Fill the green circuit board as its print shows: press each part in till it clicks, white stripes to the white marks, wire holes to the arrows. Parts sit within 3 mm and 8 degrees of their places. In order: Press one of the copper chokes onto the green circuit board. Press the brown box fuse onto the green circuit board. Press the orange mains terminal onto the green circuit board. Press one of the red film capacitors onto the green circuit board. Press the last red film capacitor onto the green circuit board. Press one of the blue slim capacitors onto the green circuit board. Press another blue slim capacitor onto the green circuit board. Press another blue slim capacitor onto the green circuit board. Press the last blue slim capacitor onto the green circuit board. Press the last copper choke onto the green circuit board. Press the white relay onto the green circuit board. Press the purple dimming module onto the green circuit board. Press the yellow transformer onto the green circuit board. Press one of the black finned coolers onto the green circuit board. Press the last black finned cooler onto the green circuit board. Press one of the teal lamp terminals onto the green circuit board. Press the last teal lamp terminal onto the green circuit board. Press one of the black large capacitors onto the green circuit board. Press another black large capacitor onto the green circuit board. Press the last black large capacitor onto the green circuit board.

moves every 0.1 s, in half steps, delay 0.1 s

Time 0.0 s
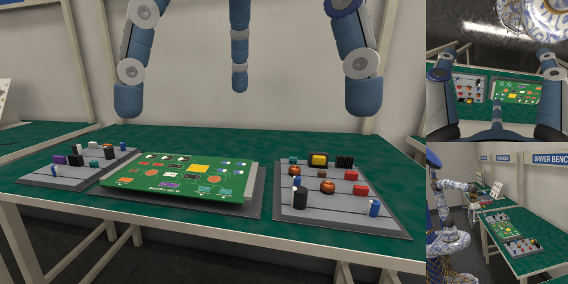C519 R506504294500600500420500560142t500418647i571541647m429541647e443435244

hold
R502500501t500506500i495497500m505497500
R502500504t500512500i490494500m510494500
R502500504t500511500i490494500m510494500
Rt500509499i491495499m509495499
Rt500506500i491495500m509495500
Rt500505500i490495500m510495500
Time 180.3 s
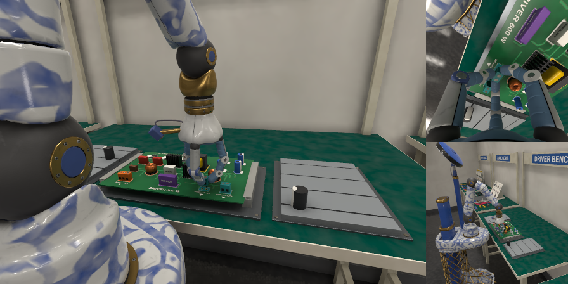C519 R493558360500600500526500597015t500488643i516506645m484505645e462436315

R501500503489500503500
R501500503489500503500
R501500503
R500504500
R500508500i485498493
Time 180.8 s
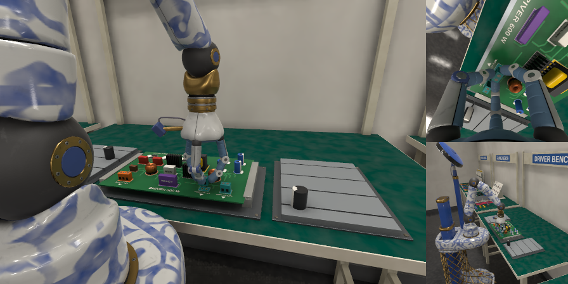C519 R493558361497600492526509596015t500488643i516506645m484505645e462437320

R502510501e495504513
R500506500
R498504499
hold
hold
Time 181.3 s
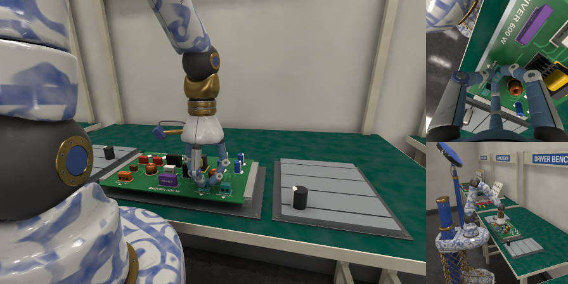C519 R493560361497600492526509596015t500488643i516506645m484505645e462438322

R500500500
hold
Rm515499494
hold
Rt500505498i482495491m518496491
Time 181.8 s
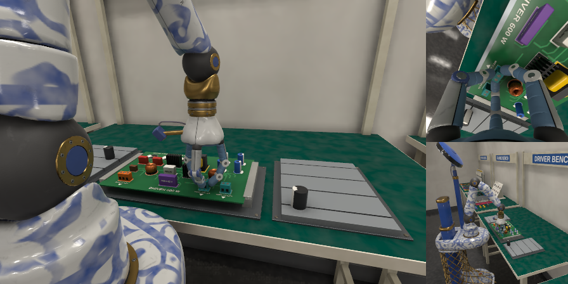C519 R493561361497600492526509596015t500488643i516506645m484505645e462438323

R500506500t500513492i471489481m529489481
R500512500t500518488i465485473m535486473
R500514500i465485472
R500514500t500516490i465486473
R500516500
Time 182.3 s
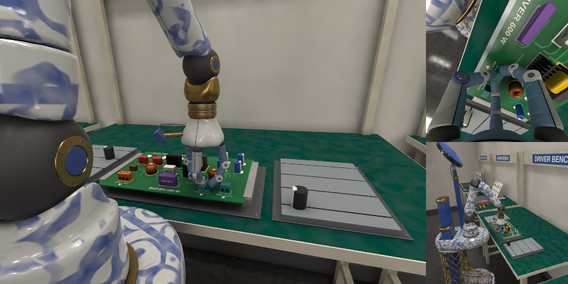C519 R493562361497600492526508596012t500491641i516505644m485505644e462438324

R500518500t500517489i467485475m533485475
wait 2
R500510500
R498504499
R498500499
R500496500
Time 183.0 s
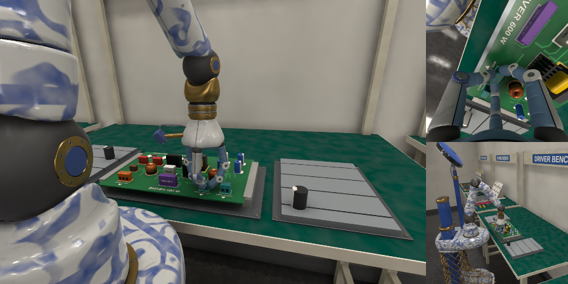C519 R494562361497600492526508596012t500490641i516504644m484504643e462438324

hold
hold
R498496499t500514492i473489483m526489483
Rt500505498i490496496m510496496
R500496500t500499500i501500500m500499500
Rt500499500m499500500
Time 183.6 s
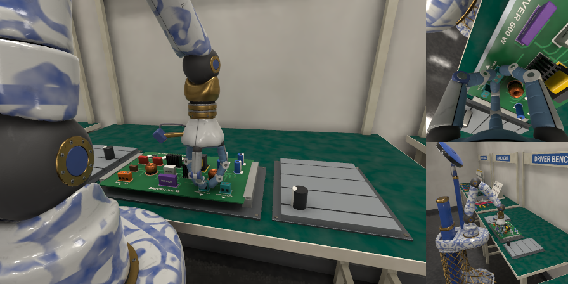C519 R493562361497600492526509596014t500489642i516504645m484505645e462438323

R500498500t500499499i501500499m499501499
Rt500498499i501501499m499501499
hold
R500496500
R500486500t500494502i503504501m497504501
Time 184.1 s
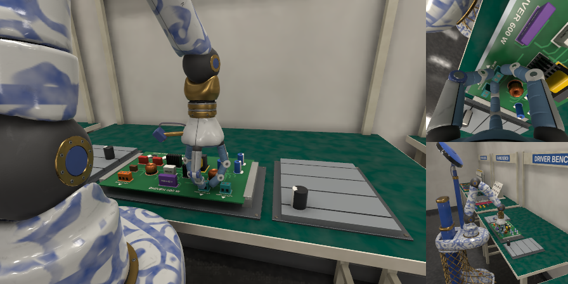C519 R493561361497600492526509596020t500486641i519505644m481506644e462438323

R501470498t500491504i504506502m496506502
R509454496t500491504i504506502m496506502
R525446494t500493503i503505502
R559454484503500499500m499503501
R593466476505500499500t500497501
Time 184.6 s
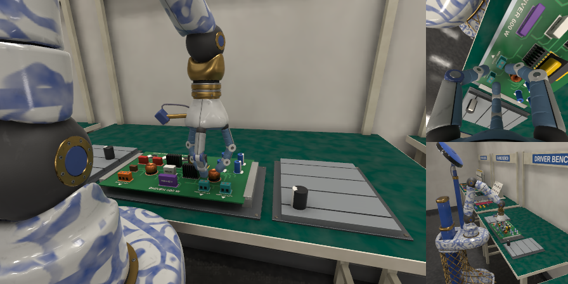C519 R498550360497600493526508596035t500475646i523512646m477512646e461436315

R613482470504500498500m499501500
R624496467504500498500
R627508466507500497500
R623514466507500497500
R598522472505500496500
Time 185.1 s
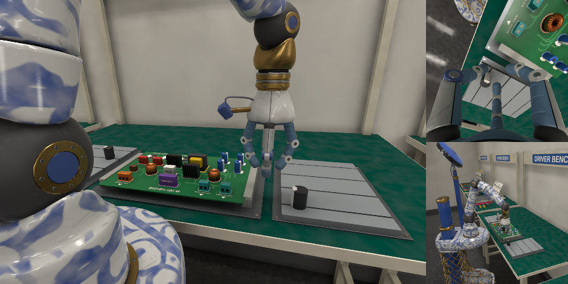C519 R530548351498600498526502596038t500473646i523513647m476513646e470438321

R570530481
R537528492
R513522498
R503514499
hold
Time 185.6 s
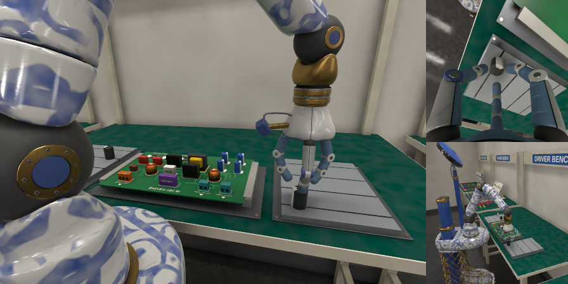C519 R543554348499600500526501597038t500473646i523513647m476513646e480443329

R500502500
hold
hold
R500510500
R500518500
R500522500
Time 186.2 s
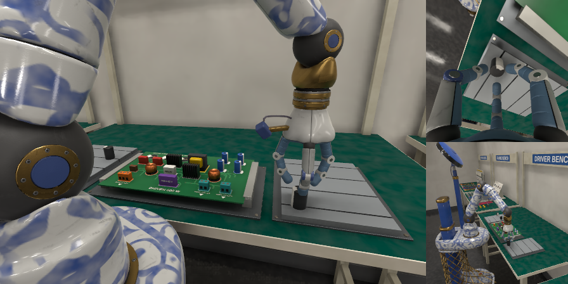C519 R543556347500600500526500597038t500473646i523513647m476513646e481444329

R500520500t500503500i497499500m502499500
R500514500t500505500i495498500m504498500
R500508500
Rt500505500i495497500m504498500
Rt500505500i495497500m504498500
